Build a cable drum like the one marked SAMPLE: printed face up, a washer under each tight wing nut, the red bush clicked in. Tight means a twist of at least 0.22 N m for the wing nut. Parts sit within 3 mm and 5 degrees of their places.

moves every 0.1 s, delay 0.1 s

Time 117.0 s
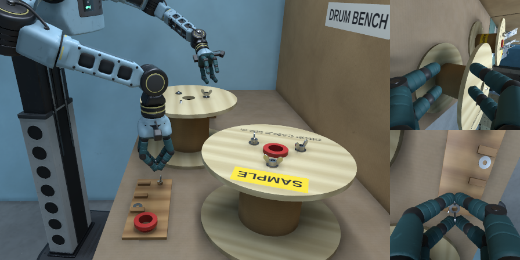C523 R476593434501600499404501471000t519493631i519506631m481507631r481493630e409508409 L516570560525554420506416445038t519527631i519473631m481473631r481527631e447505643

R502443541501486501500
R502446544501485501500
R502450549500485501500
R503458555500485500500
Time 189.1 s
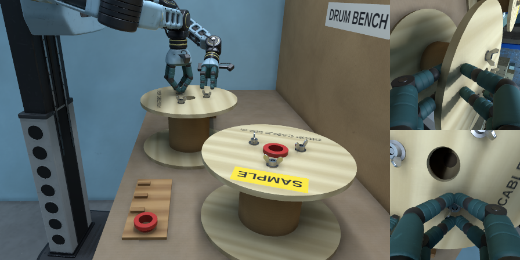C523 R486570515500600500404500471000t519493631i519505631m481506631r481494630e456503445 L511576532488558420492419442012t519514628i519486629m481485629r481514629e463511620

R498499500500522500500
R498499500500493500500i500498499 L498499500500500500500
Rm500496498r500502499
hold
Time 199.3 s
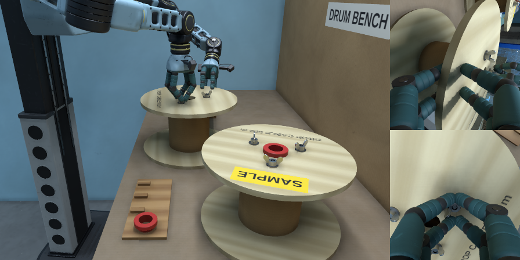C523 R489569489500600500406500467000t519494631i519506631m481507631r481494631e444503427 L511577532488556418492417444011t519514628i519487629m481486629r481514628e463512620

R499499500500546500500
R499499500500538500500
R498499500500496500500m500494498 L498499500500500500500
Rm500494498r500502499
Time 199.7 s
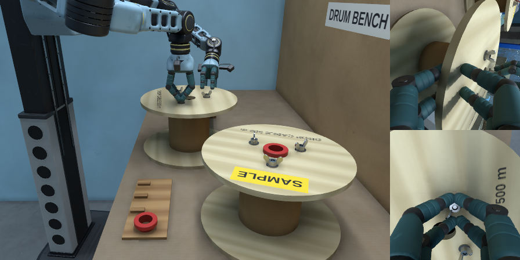C523 R489569489500600500401500513000t519493631i519505630m481508631r481496630e444504427 L511577532488556418492417445011t519514628i519487629m481486629r481514628e463512620

Ri500498499
Rt500502499r500503498
Rr500503498
R499499500500499500500i500498499m500496498 Lt500492497i500517491m500515493r500483492
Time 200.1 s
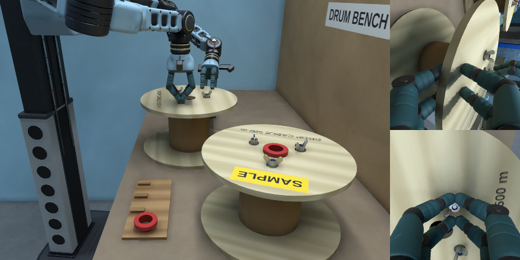C523 R489569489500600500400500496000t519494630i519507630m481507631r481494630e444503427 L511577532487555418492417445011t519514628i519487629m481487629r481514628e463513620

R499494500500495500500t500495501i500505500m500504500r500496500 Lt500497499i500507497m500506498r500493497
R499487499500489500500t500480502i500519502m500520501r500480502 Lt500501500i500499500m500499500r500501500
R497479491500483500500t500470501i500529501m500531500r500469501 Lt500503500i500497500m500497500r500503500
R495475479500481500500t500475500i500526500m500527500r500473500 L499499500t500505500i500496500m500496500r500505500
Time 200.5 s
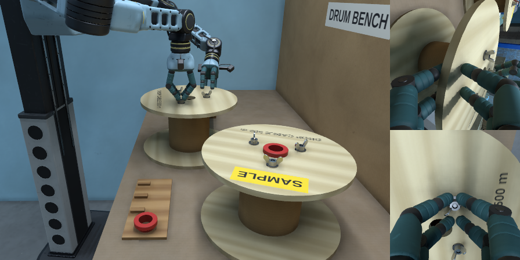C523 R489567489500600500401500489020t519481632i519517632m481517632r481483632e444502427 L511577532487555418492417445014t519515628i519485629m481484630r481515629e463513620

R491480461500486500500t500487499i500516499m500516499 Lt500510502i500490501m500490501r500510502
R489488444500494500500m500506499 Lt500509502i500490502m500489501r500510502
R487495432499500500500i500502500r500498500 Lt500506502m500492501r500507502
R486497427499503500500t500501500 L499500501
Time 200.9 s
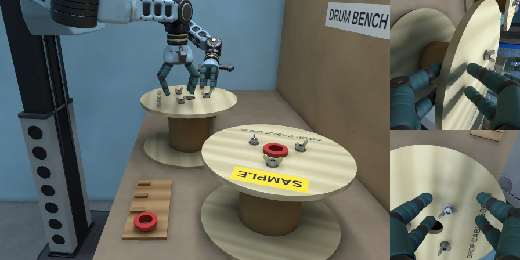C523 R487561476500600501403500475059t519462631i519537631m481538631r481462631e434498417 L511576532487556418492417445033t519525630i519476630m481475630r481524630e463512620

R486499426499505500500i500499500m500499500r500501500 L500500503t500501501
R486502427500505501500 L501499506i500499500
R486508428500505501500 L505499511t500501500i500499500r500501500
R486515430499505500500i500499500m500499500r500501500 L508499516
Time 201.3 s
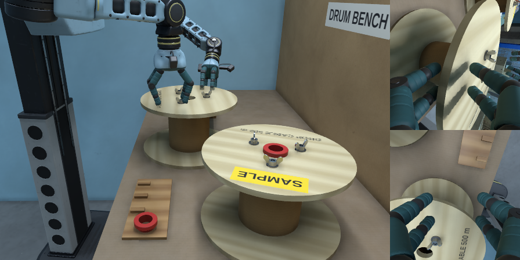C523 R483561451500600501402500480058t519463631i519537631m481537631r481463631e418495409 L512577533487556418492417444037t519527631i519474631m481473631r481526631e463512620

R487525433499505500500m500499500r500501500 L511500521
R488533436499505500500 L511499525
R488541441499505500500r500501500 L508497528
R489547445499505500500 L504494531
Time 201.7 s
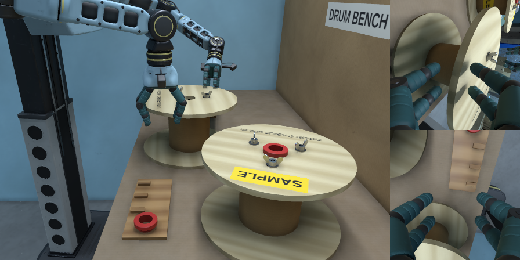C523 R480570429500600501401500485057t519463631i519536631m481537631r481463631e409494406 L515576540488556418492417444038t519527631i519473631m481473631r481527631e462512621

R489550448499505499500 L497491533
R489552449499505499500 L491489534
R489552450499505499500e509510503 L488488532
R490551452499504499500e514514505 L487489529
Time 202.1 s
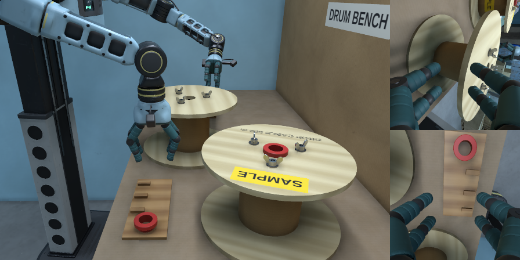C523 R476587412499600501400499491057t519463631i519536631m481537631r481464631e409497407 L515574550488556418492417444038t519527631i519473631m481473631r481527631e459510629

R492545456499504499500 L489490524
R493539463 L491492520
R495528473499503499500 L493494514
R496519483 L495496510
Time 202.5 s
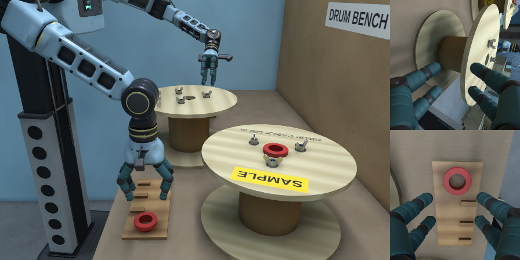C523 R474601398499600501400500495057t519463631i519536631m481537631r481464631e413502408 L512571558488556418492417444038t519527631i519473631m481473631r481527631e455508634

R497510491
hold
R499501500499500500500 L498499502
hold
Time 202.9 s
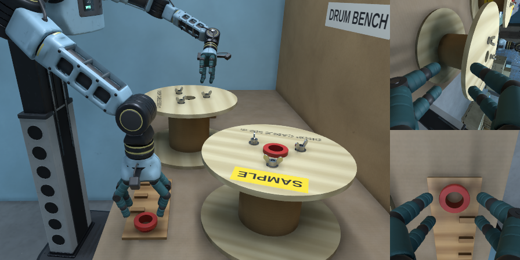C523 R473605394500600501400500496057t519463631i519536631m481537631r481464631e414503409 L511570560488556418492417444038t519527631i519473631m481473631r481527631e454507635

hold
hold
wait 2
R500499502
hold
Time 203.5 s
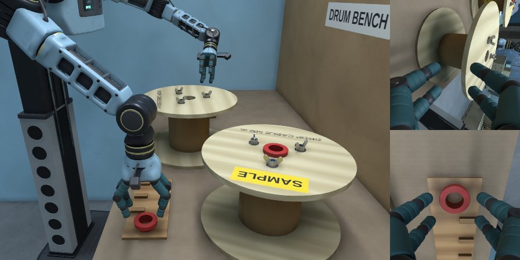C523 R473605394500600500400500496057t519463631i519536631m481537631r481464631e414503409 L511570560488556418492417444038t519527631i519473631m481473631r481527631e454507635

hold
hold
R499504501
R499509501
R499514501
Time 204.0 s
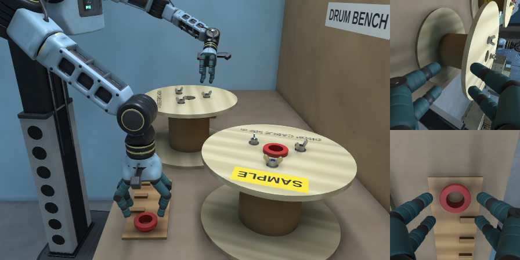C523 R473606395500600500400500496057t519463631i519536631m481537631r481464631e415504409 L511570560488556418492417444038t519527631i519473631m481473631r481527631e454507635

R500516501
R500515501
R499512501
R499507501
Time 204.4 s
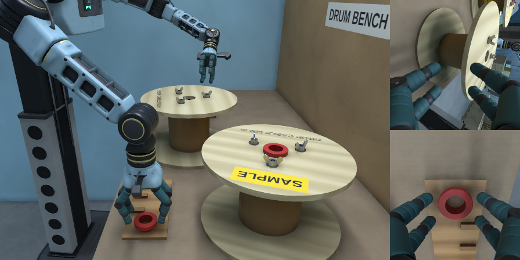C523 R474611395500600500400500496057t519463631i519536631m481537631r481464631e417507411 L511570560488556418492417444038t519527631i519473631m481473631r481527631e454507635

hold
hold
hold
R499500501t500506500i500494500m500494500r500506500
R498501500t500512500i500488500m500488500r500512500
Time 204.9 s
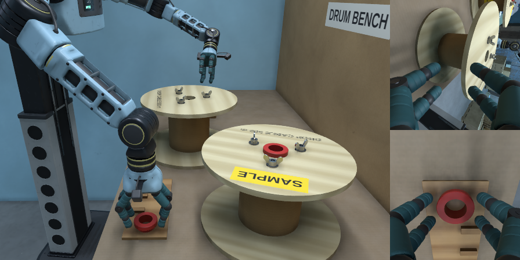C523 R474612395500600500400500496056t519464631i519536631m481536631r481464631e417508411 L511570560488556418492417444038t519527631i519473631m481473631r481527631e454507635

Rt500512500i500488500m500488500r500512500
Rt500502499i500496499m500496499r500504499
Rt500506498i500490497m500490497r500510497
R499498501t500513496i500481494m500480494r500519494
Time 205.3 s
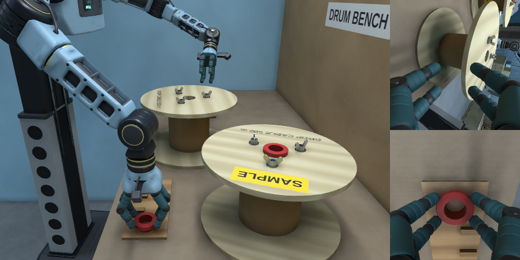C523 R473613394500600500400500496039t519472631i519527631m481528631r481473631e417508412 L511570560488556418492417444038t519527631i519473631m481473631r481527631e454507635

R500493501t500512497i500483495m500483495r500516495
R500486502r500515496
R501476506t500510498
R502466512
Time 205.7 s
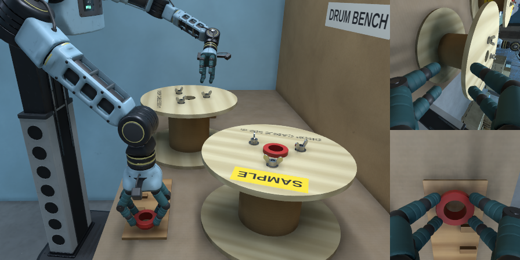C523 R474609395500600500400500496036t519474630i519526631m481526630r481474630e416506410 L511570560487556418492417444038t519527631i519473631m481473631r481527631e454507635

R504458526t500510497i500483495m500483495r500516495
R506454538t499512496i500481494m500481494r500519494
R508452546t499514496i500478493m500478493r500521493
R510451550i500477493m500477493r500522493
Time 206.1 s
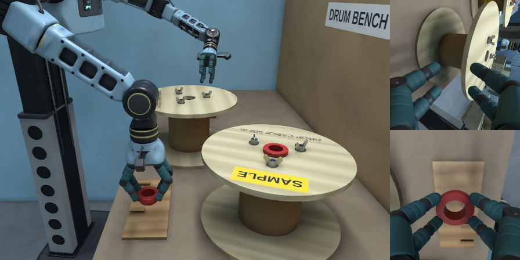C523 R475596405500600500400500496035t519475630i519526630m481526630r481475630e411499407 L511570560487556418492417444038t519527631i519473631m481473631r481527631e454507635

R510450551i500477492m500477492
R510450551
R510450551
R509451552
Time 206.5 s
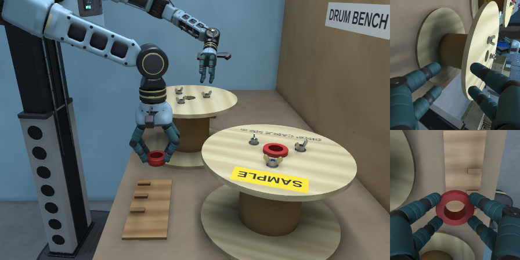C523 R479580421500600499400500496035t519475630i519526630m481526630r481475630e409495406 L511570560487556418492417444038t519527631i519473631m481473631r481527631e454507635

R509453554
R510456556
R511462559e528497507
R512468562
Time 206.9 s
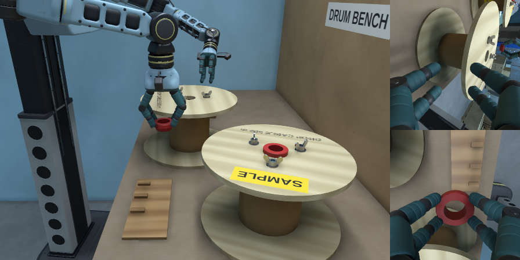C523 R482565439500600500400500496035t519475630i519526630m481526630r481475630e414494407 L511570560487556418492417444038t519527631i519473631m481473631r481527631e454507635

R513477565
R513484568
R513491569
R512496570t500509498i500485496m500485496r500514496
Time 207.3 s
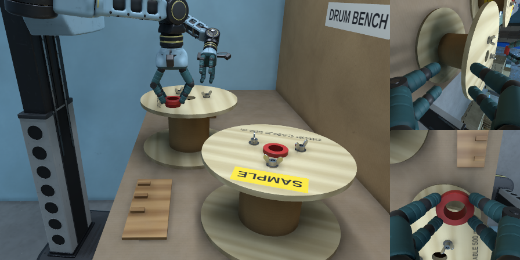C523 R487559460500600500400500496035t519475630i519526630m481526630r481475630e428495413 L511570560487556418492417444038t519527631i519473631m481473631r481527631e454507635

R512499570
R512500570
R512500568t499509498
R512500565t499511498i500482495m500482495r500517495
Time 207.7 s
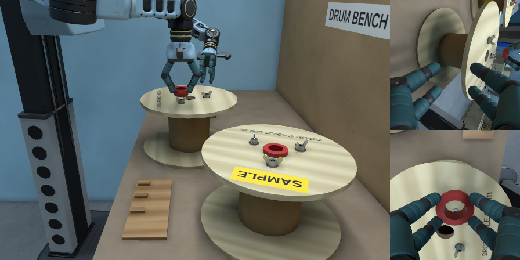C523 R491559483499600499400499496035t519474630i519526631m481526631r481474630e443498424 L511570560488556418492417444038t519527631i519473631m481473631r481527631e454507635

R510500557t499512497i501480494m501480494r501520494
R508500547t499514496i501477492m501477492r501522493
R505500534
R503500522
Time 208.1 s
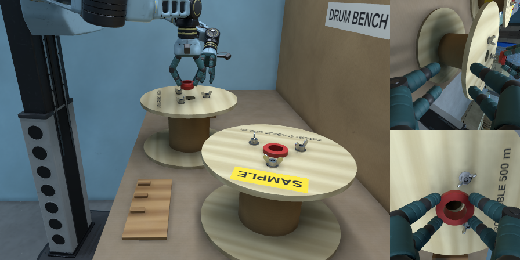C523 R495559500499600499400499496035t519475630i519526631m481526630r481475630e452500436 L511570560488556418492417445038t519527631i519473631m481473631r481527631e454507635

R501500512
Rt500509498i501485496m501485496r501514496
R499499501i501485496m501485496r501514496
Ri501485496m501485496e501496500
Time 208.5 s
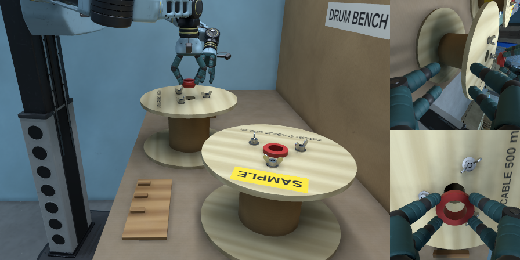C523 R495559503500600500400500496035t519474630i519526631m481526631r481474630e454501439 L511570560488556418492417445038t519527631i519473631m481473631r481527631e454507635

Ri501485496m501485496r501515496
hold
hold
hold
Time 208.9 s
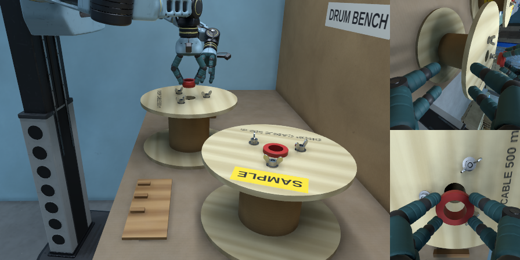C523 R495559503500600500400500496035t519474630i519526631m481526631r481474630e454500438 L511570560488556418492417445038t519527631i519473631m481473631r481527631e454507635

hold
hold
R499500498
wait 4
R498506499
R498513499
